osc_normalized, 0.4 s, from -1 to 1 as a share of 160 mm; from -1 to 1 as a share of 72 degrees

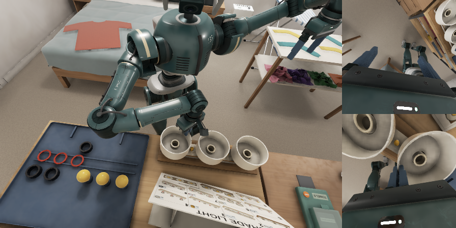R 347 -138 119, 0 -1 -100, 20 -98 1, 4. L 351 332 401, 0 0 -100, 0 -100 0, 110. Base. Camera 609 -397 736, -50 31 -81, 45 89 7

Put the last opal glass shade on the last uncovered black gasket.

[0.005, 0.003, -0.011, 0.000, 0.000, 0.000, 0.20, 0.000, 0.000, 0.000, 0.000, 0.000, 0.000, -1.00, 0.000, 0.000, 0.000]
